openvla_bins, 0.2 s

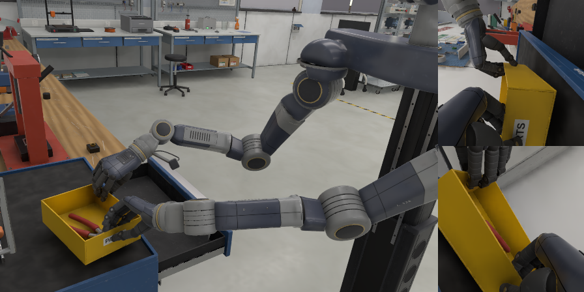R -312 136 985, -54 80 25, -41 1 -91, 0, tips 15 39 124, 21 52 125, 4 51 124, -12 49 122, -28 49 109. L -240 203 837, -80 60 10, 39 62 -68, 0, tips 16 -39 123, 22 -53 124, 5 -52 125, -13 -51 122, -28 -51 109. Camera 729, 8 -91 -41

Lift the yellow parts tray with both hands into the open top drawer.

139 116 135 129 133 129 0 128 128 128 128 128 128 128 128 128 128 128 128 128 128 128 136 117 134 128 131 130 0 128 128 128 128 128 128 128 128 128 128 128 128 128 128 128
